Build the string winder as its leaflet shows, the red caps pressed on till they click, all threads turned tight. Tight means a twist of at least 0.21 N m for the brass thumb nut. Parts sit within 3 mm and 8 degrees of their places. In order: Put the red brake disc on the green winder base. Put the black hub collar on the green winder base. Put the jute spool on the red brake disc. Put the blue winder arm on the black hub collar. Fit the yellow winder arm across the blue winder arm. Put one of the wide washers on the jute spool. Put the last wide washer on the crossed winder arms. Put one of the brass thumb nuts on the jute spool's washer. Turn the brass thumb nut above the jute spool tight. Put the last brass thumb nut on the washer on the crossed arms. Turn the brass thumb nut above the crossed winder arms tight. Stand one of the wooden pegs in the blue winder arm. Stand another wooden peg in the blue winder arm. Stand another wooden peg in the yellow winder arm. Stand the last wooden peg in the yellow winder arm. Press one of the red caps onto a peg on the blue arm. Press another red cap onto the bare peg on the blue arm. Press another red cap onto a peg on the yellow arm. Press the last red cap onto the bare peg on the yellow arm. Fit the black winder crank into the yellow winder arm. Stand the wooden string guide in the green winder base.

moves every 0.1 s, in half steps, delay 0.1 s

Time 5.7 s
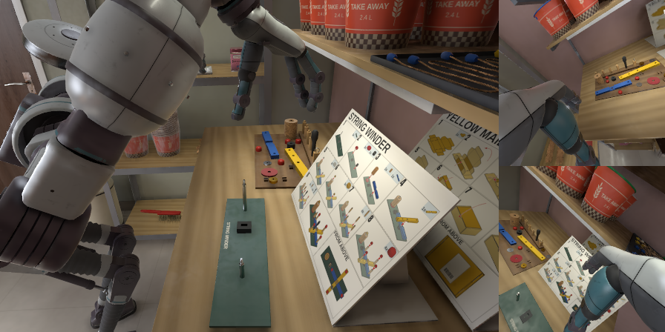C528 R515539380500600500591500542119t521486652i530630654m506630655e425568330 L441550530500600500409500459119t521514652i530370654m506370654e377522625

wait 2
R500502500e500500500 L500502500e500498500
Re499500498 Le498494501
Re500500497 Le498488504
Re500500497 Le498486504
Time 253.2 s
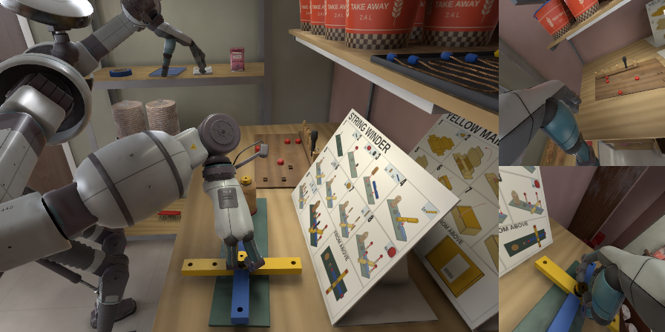C528 R497612355500600500517500401003t513541634i538573636m509555587e396574320 L441550530500600500409500459119t521514652i530370654m506370654e375504627

Rt509503498i494496497
Rt510504498i493496497
Rt510505498i494495497
Rt509506497i495495497
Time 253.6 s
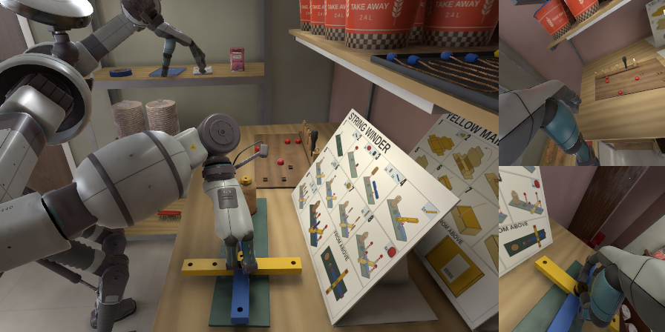C528 R497612355501600500517500401008t519537634i530576636m509555587e396574320 L441550530500600500409500459119t521514652i530370654m506370654e375504627

hold
Rt503499499i498501499
Rt502498499i500504499
Rt501497499
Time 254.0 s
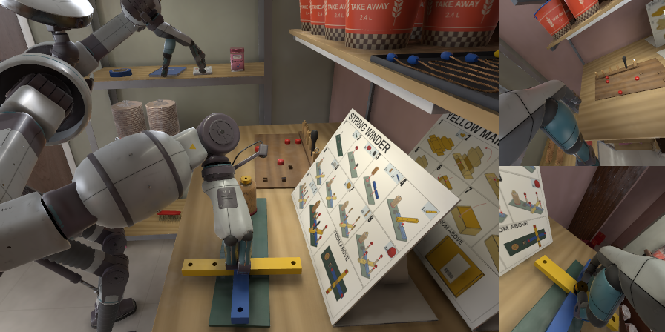C528 R497612355501600500517500401012t523535634i526579636m509555587e396574320 L441550530500600500409500459119t521514652i530370654m506370654e375504627

Rt496499500i505502500
Rt490501500i511499500
Rt486504500i514495500
Rt488505500i510494500
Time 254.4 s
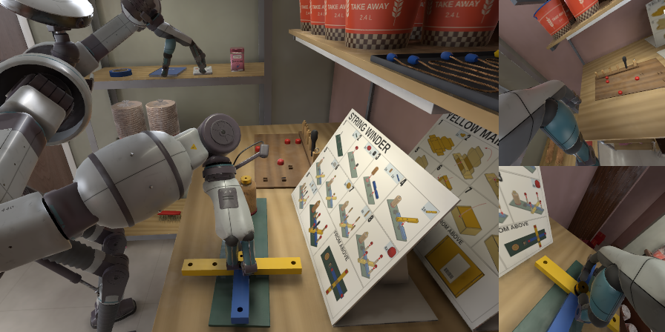C528 R497612355500600500517500401012t515535633i537579636m509555587e396574320 L441550530500600500409500459119t521514652i530370654m506370654e375504627

Rt495506500i504493500
Rt502508499i498492498
Rt506509498i495491497
Rt506506499
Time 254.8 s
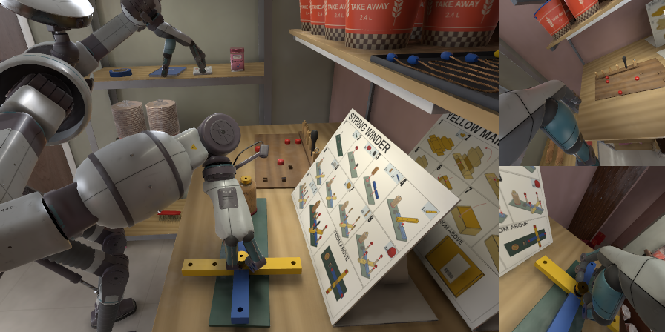C528 R497612355500600500517500401001t511541633i540572635m509555587e396574320 L441550530500600500409500459119t521514652i530370654m506370654e375504627

Rt506504499i495495498
Rt507503499
Rt508503498i494496497
Rt509503498i494496497
